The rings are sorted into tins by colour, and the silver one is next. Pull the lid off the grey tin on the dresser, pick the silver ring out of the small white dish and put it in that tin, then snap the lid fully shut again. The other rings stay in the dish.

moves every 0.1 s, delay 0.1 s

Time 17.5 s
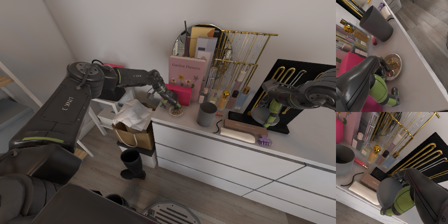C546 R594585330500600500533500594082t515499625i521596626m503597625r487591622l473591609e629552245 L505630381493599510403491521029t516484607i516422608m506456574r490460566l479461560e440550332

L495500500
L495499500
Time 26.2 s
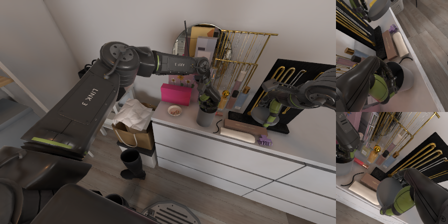C546 R594585330500600500533500594082t516499625i521596626m504597625r488591622l473591609e629552245 L548608359483598503403483516000t517463606i519448608m507456568r490459561l479460555e470536329

Lt500507501i499492500m500500502r500500502l500500502
Lt500506501m500501503r500501503l500501503
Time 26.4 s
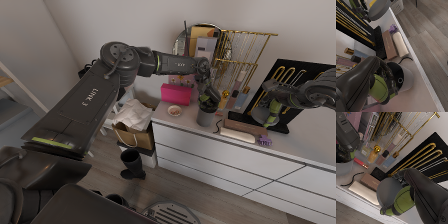C546 R594585330500600500533500594082t515499625i521596626m504597625r488591622l473591609e629552245 L548608359483598503403483516002t517467606i519444608m506456568r491459561l479460555e470536329

Li499496500m500501504
L498500500t501503501i500497501m500501503r500500502l500501502
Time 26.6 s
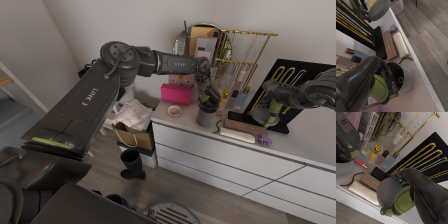C546 R594585330500600500533500594082t515499625i521595626m504597625r488591622l473591609e629552245 L548608359483598503403483516006t517469606i518441607m507457571r491460563l479460557e470536329

Lt501501500i500499500m500500503r499500502l500500502
Lt500498499i500502499m500499500r499500500l501500500
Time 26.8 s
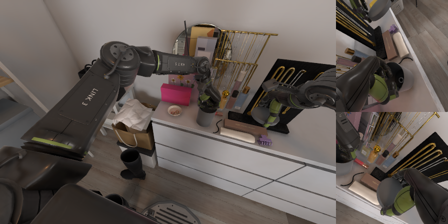C546 R594585330500600500533500594082t514499625i521595626m504597625r488591622l473591609e629552245 L548607360483598503403483516007t517470606i518439608m507457573r490460565l479461559e470536329

Li500502499m500500498r500500498l500499498
Lt500498500m500500497r500500497
L498498499m500500497l500500497
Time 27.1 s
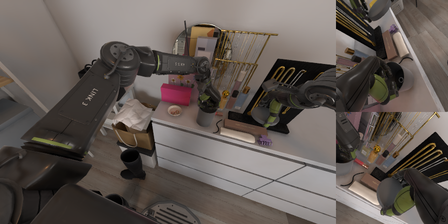C546 R594585330500600500533500594082t514499625i521595626m504597625r488591622l473591609e629552245 L548608360483598503403482516005t517469605i518441607m507456572r490460564l479461558e470536329

L497489499r500499498l501500498
R498499500 L494478500t500501501i499496501m500500502r500500502l500500502
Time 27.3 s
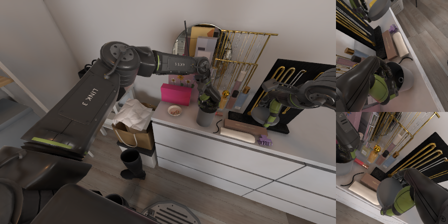C546 R594585330500600500533500594082t514499625i521595626m504597625r488591622l473591609e629552245 L548608359483598503403482516004t517468605i518441607m507457571r490460563l478460557e470536329

R491498505t502546494 L485468500m500501504r500499503
R483499511 L474465501t500505501i499492501
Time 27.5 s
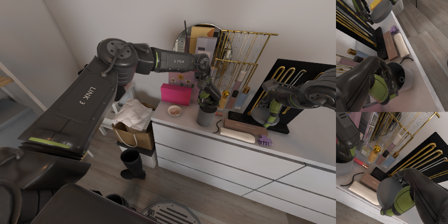C546 R593585330500600500533500594082t514499625i521595626m504597625r488591622l473591609e629552245 L547603360483598503403483516004t517468606i518441607m507457570r490459562l479460556e468534329

R475499518 L464468503m500500502r500500502
R470499522 L458476503t500505500i500495500l501500501
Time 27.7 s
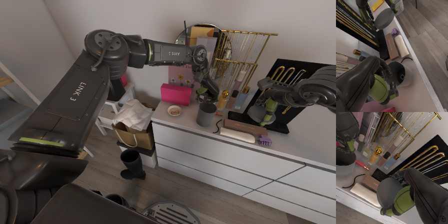C546 R590585333500600500533500594082t515499625i521595626m504597625r488591622l473591609e627552249 L542596360483598503403483516008t517470606i518437608m507457573r490459565l478460558e463529329

R467499524 L456482503t499505500i499495500
R467500523 L454487503t499505500i499495500l501501501
